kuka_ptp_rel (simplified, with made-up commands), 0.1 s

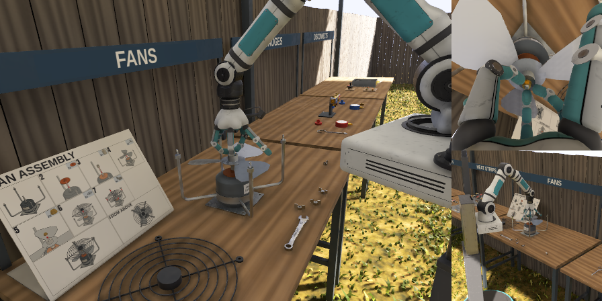R joints -29 32 104 0 44 -75, 527 256 174, 0 0 -100, -24 97 0, 21, tips 0 -18 133, 113 -36 129, 11 15 133, -11 15 132, -111 -36 131. Torso joints 791. Base. Camera -227 779 526, 78 -51 -35, -57 -82 -6

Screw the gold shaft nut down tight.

PTP_REL {A1 -0.02, A2 0.03, A3 0.00, A4 0.00, A5 0.01, A6 -11.11}
